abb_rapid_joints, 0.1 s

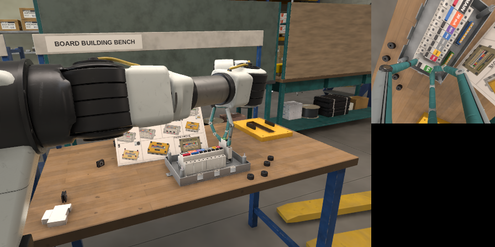R joints 77 73 -70 48 -98 92 155, 506 -693 106, 0 -1 -100, 100 0 0, 29, tips 0 -52 202, 6 0 199, -5 0 199. Torso joints 379. Base. Camera -373 -204 497, 89 -33 -30, -35 -93 -3
MoveAbsJ [77.1,72.9,-69.6,48.3,-98.3,91.8,154.6], vmax, fine, tool0;
g_MoveTo 29.3;
Set_thumb [0.0,-52.2,201.5];
Set_index [6.1,-0.5,198.7];
Set_middle [-4.8,-0.3,198.8];
Set_torso [379.2];
Set_base [0.0,0.0,0.0];

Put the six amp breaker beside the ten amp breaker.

MoveAbsJ [77.6,71.4,-69.8,45.9,-98.9,92.9,153.9], vmax, fine, tool0;
g_MoveTo 34.3;
Set_thumb [0.0,-18.6,197.1];
Set_index [-10.1,-24.1,186.0];
Set_middle [10.8,-24.0,186.3];
Set_base [0.2,0.0,0.0];
